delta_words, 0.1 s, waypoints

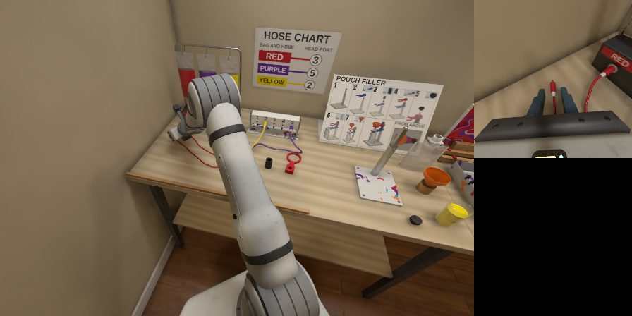R -287 607 775, -56 64 52, 68 -1 74, 32. Base. Camera 649, 0 70 71, 100 0 0

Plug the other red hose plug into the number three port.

R left 10 down 12 away 9 cw 1 B501500500
